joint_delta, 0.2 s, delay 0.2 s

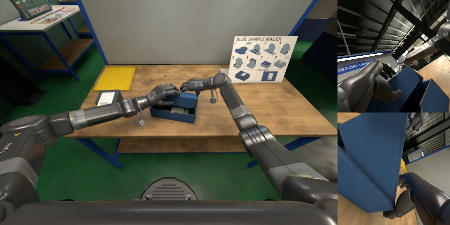R joints 47 19 -27 63 73 -63 -79, 630 -129 903, 41 15 -90, 15 96 22, 81, tips 14 -1 124, 20 95 126, 4 95 125, -13 95 122, -27 96 106. L joints 62 41 -88 97 45 20 18, 488 -27 1005, 37 -76 -53, -17 50 -85, 46, tips 16 -16 124, 21 -78 125, 4 -78 125, -12 -79 122, -28 -80 109. Torso joints 342. Base. Head 0 52. Camera 73 0 1427, 61 0 -79, 0 -100 0

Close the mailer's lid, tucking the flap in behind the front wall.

R499500500501500500498501t500500500i501500500m500499500r500500500l500500500 L471491484472498537474502t495502500i501500500m500500500r500501500l500500500 B500500500
